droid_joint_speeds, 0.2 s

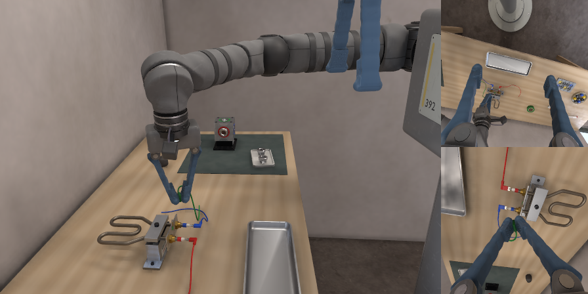R joints 89 4 -89 62 -133 115 -87, 617 5 963, 2 -9 -100, 96 28 -1, 3. L joints 122 36 -78 120 -96 127 -134, 322 110 1226, 0 0 -100, 0 100 0, 124. Camera 492 621 1322, 5 -92 -38, -100 -3 -5

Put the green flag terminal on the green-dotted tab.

[-0.07, -0.26, 0.02, -0.49, -0.09, 0.06, 0.50, 1.00, 0.00, 0.00, 0.00, 0.00, 0.00, 0.00, 0.00, 0.00]
